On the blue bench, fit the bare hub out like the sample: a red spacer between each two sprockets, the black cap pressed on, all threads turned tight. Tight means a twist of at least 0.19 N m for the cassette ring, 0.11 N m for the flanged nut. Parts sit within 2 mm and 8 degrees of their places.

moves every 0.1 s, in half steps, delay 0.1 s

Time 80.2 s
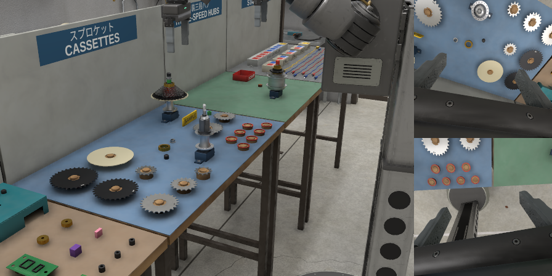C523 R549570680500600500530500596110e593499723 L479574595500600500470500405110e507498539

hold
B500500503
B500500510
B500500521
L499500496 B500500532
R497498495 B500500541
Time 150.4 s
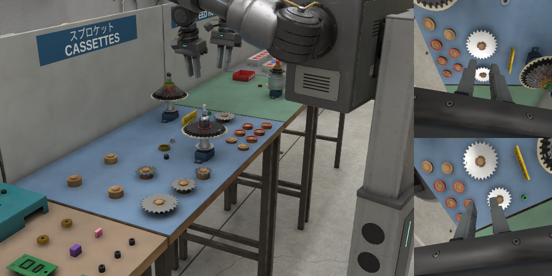C523 R514608665488598487426500567022e582521680 L490607637512599512426500567022e480526568

R505554493500506500500 L493554508500506500500
R508586488500518500500 L490584510500518500500
R507606486500530500500 L486606511500528500500
R507614484500536500500e490576510 L484616512500536500500
R509612484500536500500 L486614511500536500500
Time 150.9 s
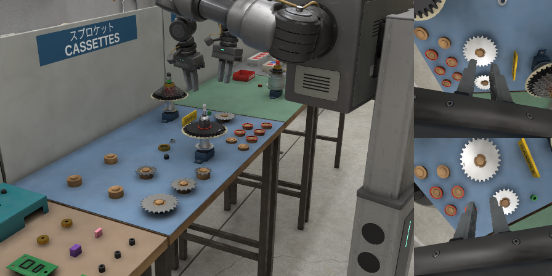C523 R515623663487599488434500575022e580531683 L488622639513599511434501575022e481536572

R509602484500532500500 L488602511500534500500
R509586486500526502500 L490586508502526502500
R506564490500516502500 L491564506502516502500
R505544493 L495542503
R501522496 L497520503
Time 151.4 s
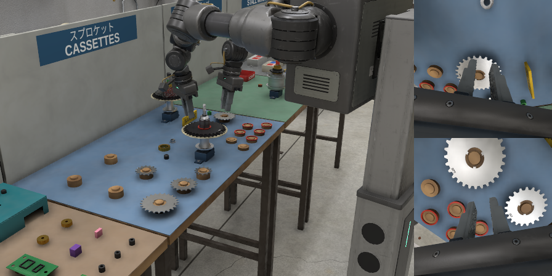C523 R517646659485598492454500589022e578548684 L485646641516598507454500589022e488553579

R502506498500500500500
L500500500
hold
hold
R495500503 L503500495
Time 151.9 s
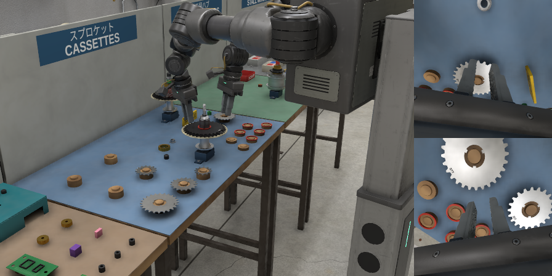C523 R517649659485598492455500589022e578550683 L484649642515598508455500589022e489555580

R492500508500496500500 L507498492500496500500
R490500510500482500500 L510498488500484500500
R488500513500470500500e488488490 L513500487500470500500e473492479
R487500515500462500500 L515500484500462500500
R485498516500460500500 L515500484500460500500
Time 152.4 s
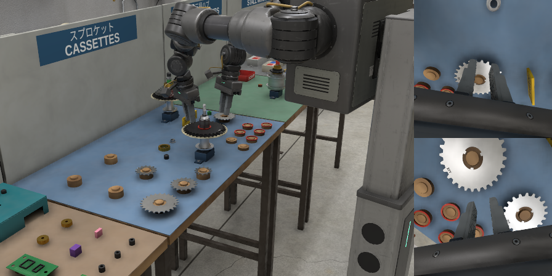C523 R516650661486598490446500584022e577550683 L486649640514599509446500584022e485554577

R487498515500458500500 L513500485500458500500
R487498515500460500500 L513500487500460500500
R489500515500464500500 L513500487500464500500
R490500512500472500500 L512500487500472500500
R492500508500484502500 L508500490500484498500
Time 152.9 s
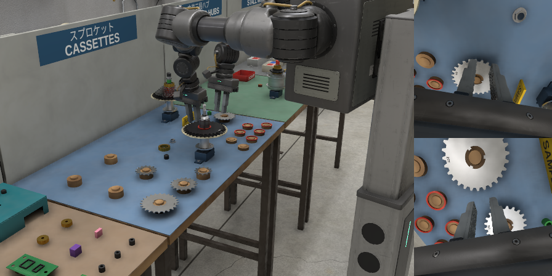C523 R512649665490598486421501561022e572548679 L489649636510599514421500561022e479555571

R495500507 L505500493
R499500504502500500500 L503500497
hold
hold
hold
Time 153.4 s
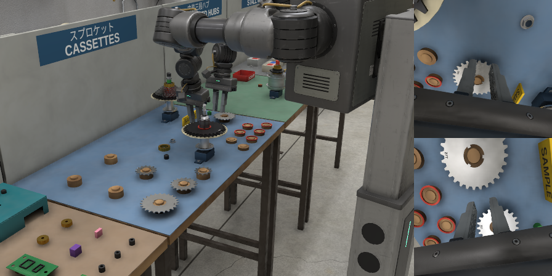C523 R511649666491599486416500555022e571548678 L491649635510598514417500555022e477556569

R503500495 L497500503
R508500490500504500500 L493500508500504500500
R512500487500516500500 L490500512500516500500
R513500485500530500500 L489498515500530500500
R513500485500540500500 L487498515500540502500
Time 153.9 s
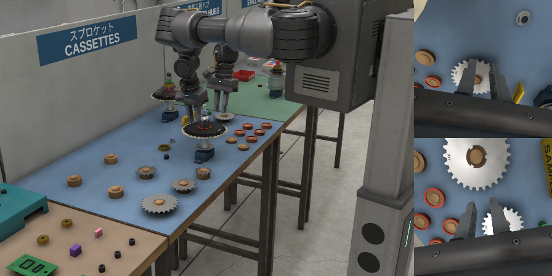C523 R512649664490599487421500561022e572548679 L489649637511598514421501561022e479556570

R513500485500540500500e515502513 L487500515500542502500
R513498485498540500500 L487500515500540500500
R513498485500540500500 L487500515500538500500
R513500487500536500500 L487498513500534500500
R512500487500528500500 L488498511500528500500
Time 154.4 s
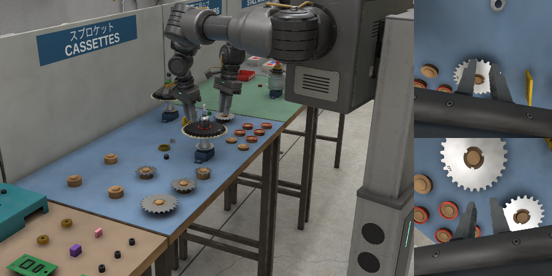C523 R516649661486599491446500584022e576549682 L486649640515599509446500584022e485555577

R508500490500516500500 L492498508500516500500
R505500493 L495500507
L497502503
hold
hold
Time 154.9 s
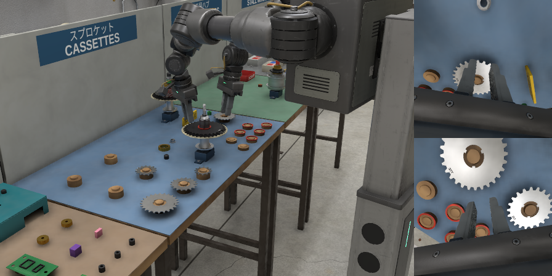C523 R517649659485599493455500589022e578550683 L484649642516599507455500589022e490555580

hold
R497500503 L503500495
R493500508500496500500 L507498492500498500500
R490500510500482500500 L510498488500484500500
R488498513500470500500 L511500485500470500500
R487498515500462500500 L515500484500460500500e467498470
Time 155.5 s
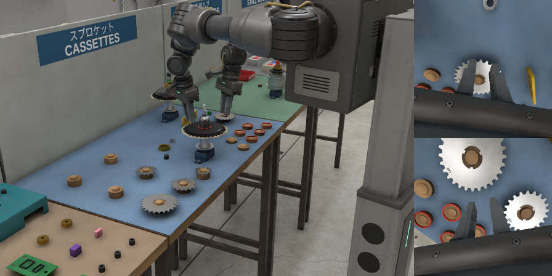C523 R516649661485599491448500586022e577550683 L486649641515599508449500586022e487555579

R485498516500460500500 L515500484500460500500e471496472
R487500515500458500500 L513500485500460500500
R487500515500460500500 L513500485500460500500
R489500515500466500500 L513500485500464500500
R488498513500472500500 L512500487500472500500
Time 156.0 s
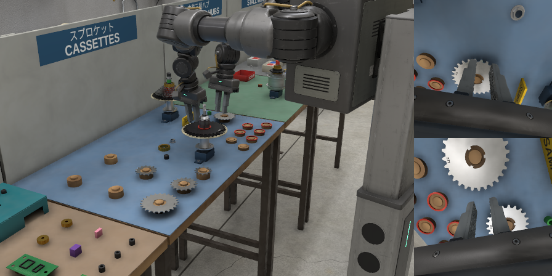C523 R513649664490599487422500563022e573549680 L489649637511599513423500563022e480555572

R492498508500484500500 L508500490500484500500
R495500505500494502500 L505500493
hold
R500500502500500500500 L502500500
hold
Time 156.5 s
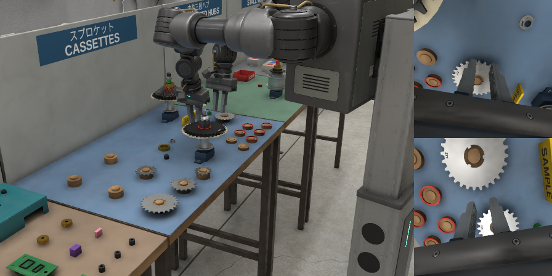C523 R511649666490598486416500555022e571548679 L490649635509599514417500555022e477556569

hold
hold
R497520497e490508494 L502520502
R496542493 L505540505
R496552493 L506552507
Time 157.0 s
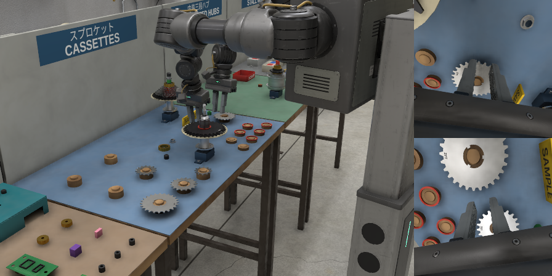C523 R511652666491599485416500555022e571549678 L491651635509599514417500555022e478557569

R495546495 L503546505
R497534497 L503534505
R499522494 L505522503
R496510493 L503512503
R496504493 L505506505
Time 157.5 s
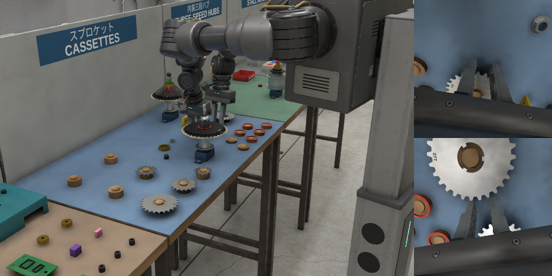C523 R510661664491599485416500555022e568556675 L492660637510599514417500555022e481564572

R494502489 L506502511
R493502487 L509500512
R493500487 L509498512
hold
hold
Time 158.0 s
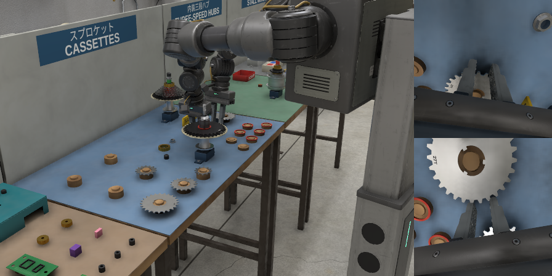C523 R509661664491599487417500555022e567557674 L492661638509599513417500555022e483565574

R493496487 L508496510
R493490487 L508488508
R491470486497498503500 L508468507
R490448482 L506448501503498497500
R485426469497496503500 L503426487503496497500e468446474
